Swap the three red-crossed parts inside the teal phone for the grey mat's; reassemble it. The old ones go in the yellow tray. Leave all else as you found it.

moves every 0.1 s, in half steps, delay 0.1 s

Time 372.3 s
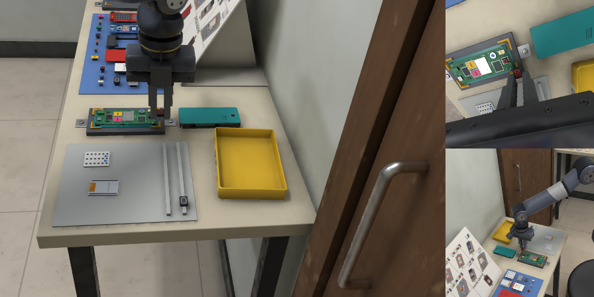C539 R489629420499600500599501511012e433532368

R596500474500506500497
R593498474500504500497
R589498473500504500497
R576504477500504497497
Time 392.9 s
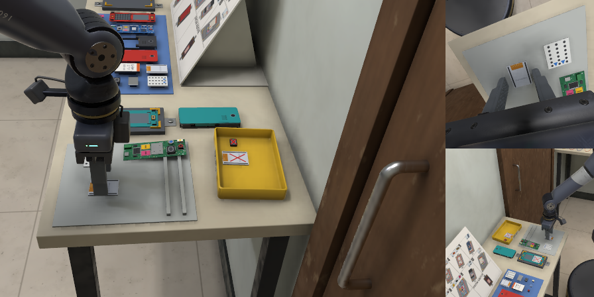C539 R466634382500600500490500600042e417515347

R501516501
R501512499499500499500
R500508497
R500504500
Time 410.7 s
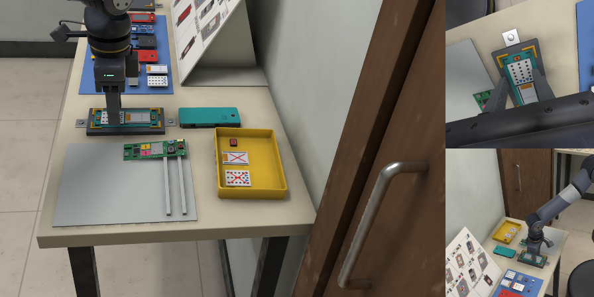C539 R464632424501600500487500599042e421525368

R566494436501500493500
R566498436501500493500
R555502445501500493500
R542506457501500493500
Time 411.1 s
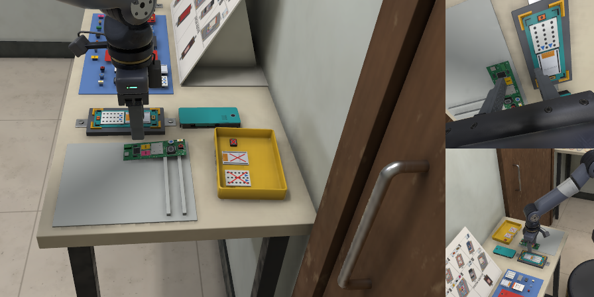C539 R477631413505600501487500599050e424524363

R522508477
R510510490
R503506497499500499500
hold
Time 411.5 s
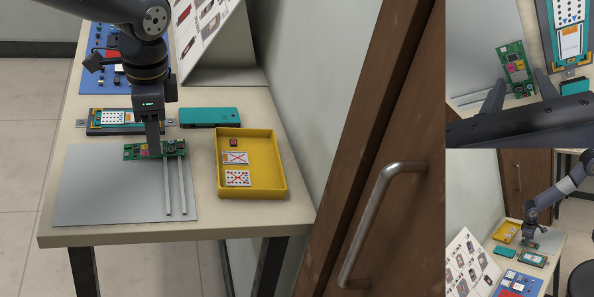C539 R483633407508600502487499599050e427524361

hold
hold
R499508499
R499516499
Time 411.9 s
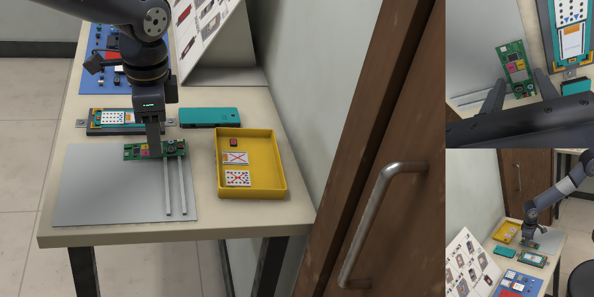C539 R483633407509600501487500599050e427524361

R499516499
R499512499
R499508499
hold
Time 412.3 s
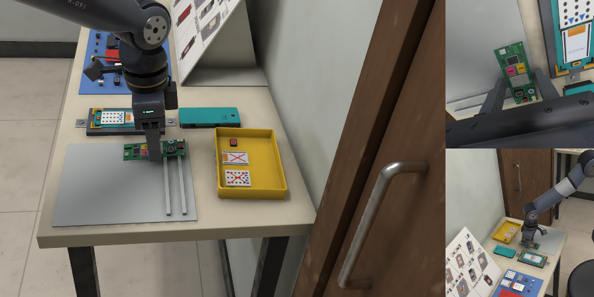C539 R483636407509600501487500599050e428525362

R499500499
R500500497500500500485
hold
hold
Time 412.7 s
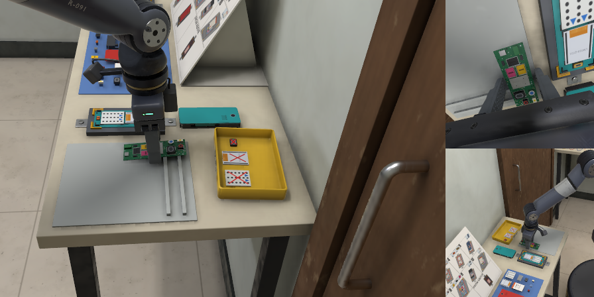C539 R483637407509600501487500599048e428525362

hold
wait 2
R497494500500500500490
R494486506
R485478521500500503500
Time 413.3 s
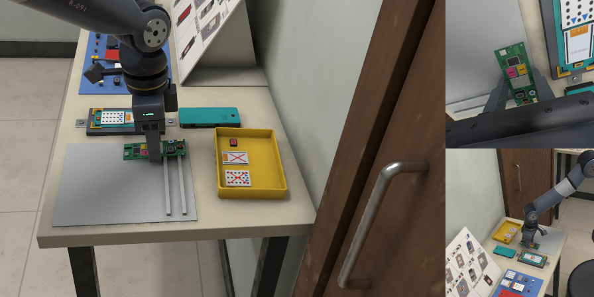C539 R483637407508600501487500599042e428525362

R469474540500500506500
R455482560499500507500
R448490572500500508500
R451500570500498508500
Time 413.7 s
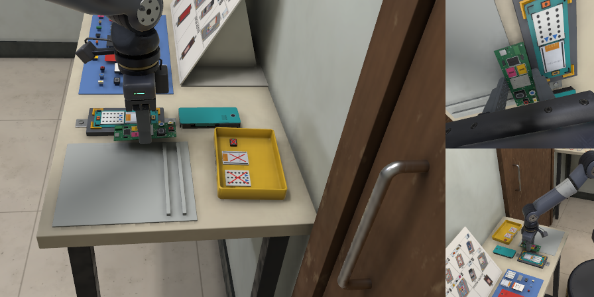C539 R477632415505600500487500599042e425525365

R461506551500500508500
R476510530500500506500
R492508511
R497506500
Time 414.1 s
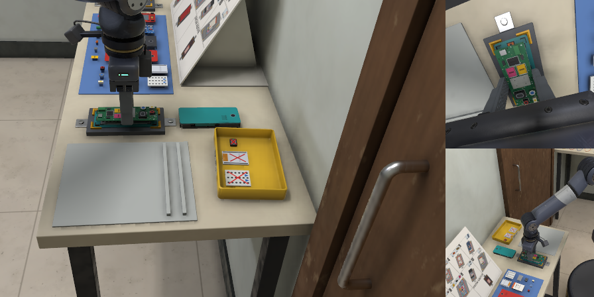C539 R468634427500600500486500599042e424528372

hold
hold
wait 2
R500500500500500503500
R500504500
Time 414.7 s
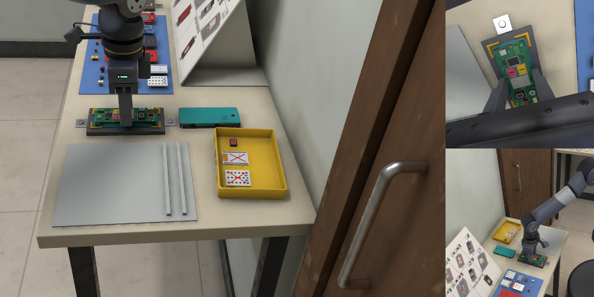C539 R468634427499600500486500599042e424529372

R500504497
R500502497
R500502497
R499502499500500500510
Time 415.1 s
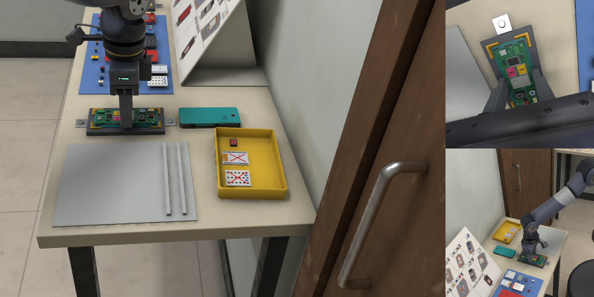C539 R468635427498600500486500599042e424529372

R499502499500500500506
hold
hold
hold
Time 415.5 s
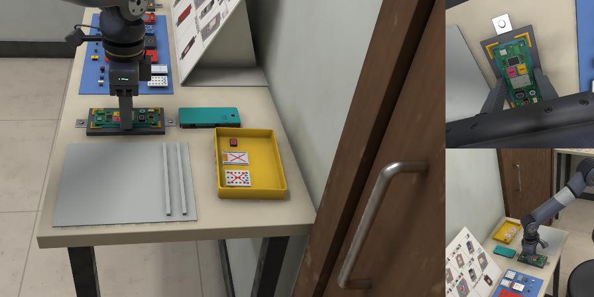C539 R468635427499600500487500599047e424529372

hold
R500496500
R500492500
R501480499
R507474499
R527478501
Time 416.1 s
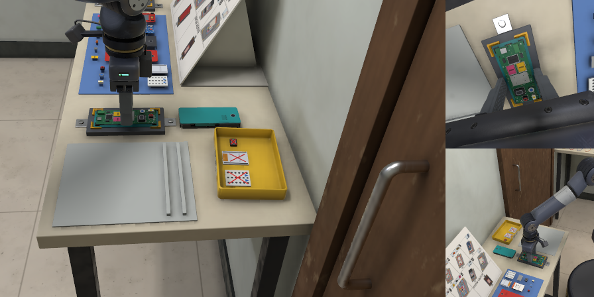C539 R468633427499600500486500599048e424528372

R548486505500500500513
R572494509
R589498512
R596500514
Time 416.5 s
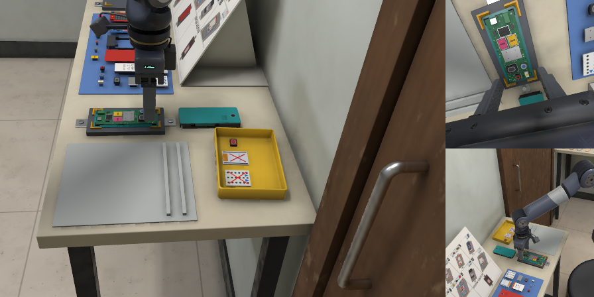C539 R481630429498600500486500599061e429532373

R595502515500500497500
R588510514
R569516509
R545512505501500499500
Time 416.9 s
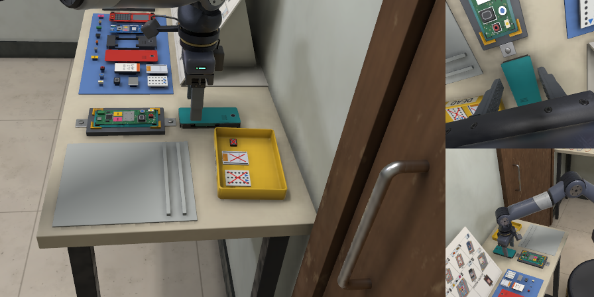C539 R502632434499600499486500599061e443549378

R523504503
R508500500
R501500499
hold
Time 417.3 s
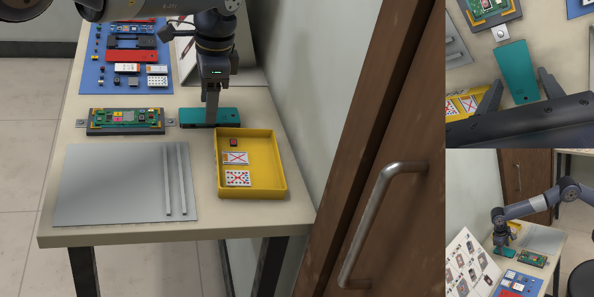C539 R505633434500600500486500599061e445552379

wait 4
R496498499
hold
R499498499
hold
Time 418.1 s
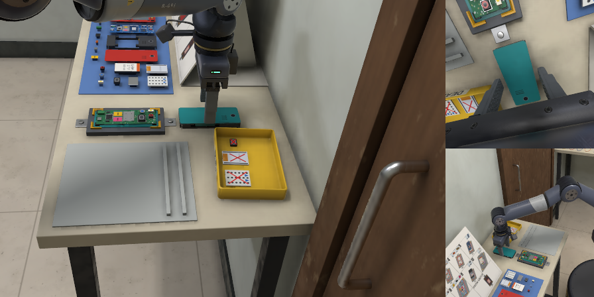C539 R505633434500600500486500599061e445552379

hold
R500508497
R500518497
R500518497
R499514499500500497500
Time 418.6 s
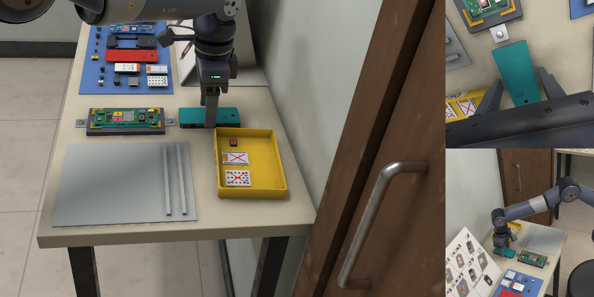C539 R505636434500600500486500599061e446553379

R500508500
R500502500
hold
R499498499500500500481
